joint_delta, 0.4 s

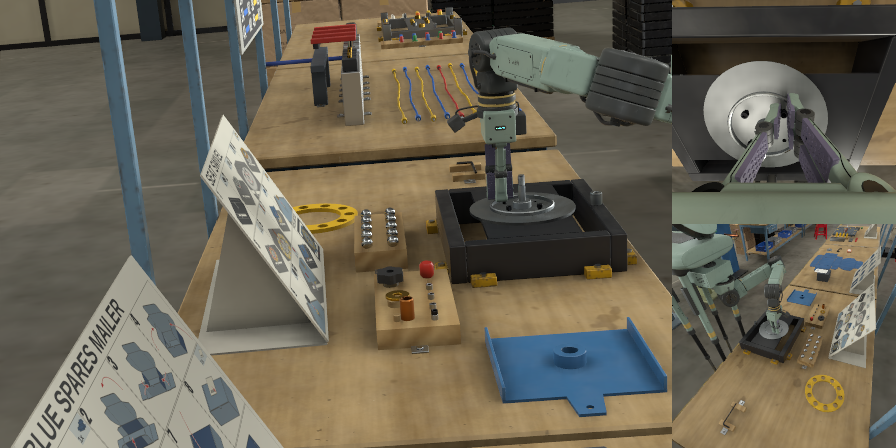R joints -59 106 76 129 69 91 -71, 573 -58 94, 0 0 -100, -2 -100 0, 8. Torso joints 619. Base. Camera 797 1758 614, 4 -96 -29, -100 -1 -9

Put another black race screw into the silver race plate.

R498501497499498501501492 B500500500
